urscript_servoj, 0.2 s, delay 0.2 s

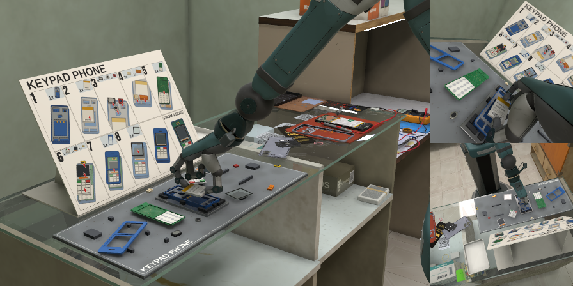R joints -4 27 115 0 11, 610 57 31, 1 11 -99, 100 -8 0, 27, tips 17 18 107, 16 77 108, 6 44 65. Torso joints 675. Camera 74 1033 534, 43 -84 -33, -89 -45 -1
servoj([-0.0650, 0.4727, 2.0086, 0.0063, 0.1876])
rq_move(182)
set_thumb([0.017, 0.018, 0.107])
set_index([0.016, 0.077, 0.108])
set_middle([0.006, 0.044, 0.065])
set_torso([0.675])

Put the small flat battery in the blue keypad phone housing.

servoj([-0.0632, 0.4812, 2.0127, -0.0089, 0.2124])
rq_move(220)
set_thumb([0.016, 0.021, 0.106])
set_index([0.017, 0.072, 0.106])
